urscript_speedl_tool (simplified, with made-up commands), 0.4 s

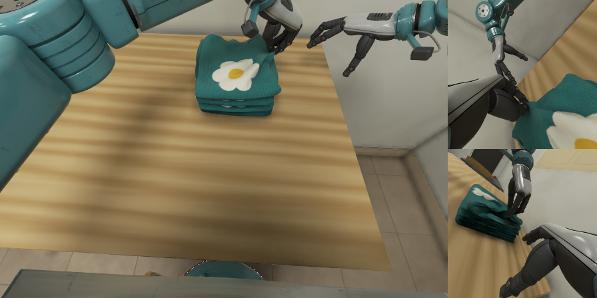R 270 333 468, -29 95 15, -76 -32 56, 96, tips 15 -12 123, 21 106 124, 4 106 125. L 116 304 463, -10 95 30, -97 -3 -23, 0, tips 17 -48 121, 21 -57 126, 4 -45 120. Base. Camera 1221, 0 86 51, 100 0 0

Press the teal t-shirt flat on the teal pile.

right: speedl(in_tool([0.000, 0.000, 0.000, 0.00, 0.00, 0.00]), a=5)
right: rq_move(0)
right: set_thumb([0.000, 0.000, 0.000])
right: set_index([0.000, 0.000, 0.000])
right: set_middle([0.000, 0.000, 0.000])
left: speedl(in_tool([0.017, -0.013, 0.025, 0.00, 0.00, 0.00]), a=5)
left: rq_move(255)
left: set_thumb([0.000, 0.000, 0.000])
left: set_index([0.000, 0.000, 0.000])
left: set_middle([0.000, 0.000, 0.000])
set_base([0.000, 0.000, 0.000])
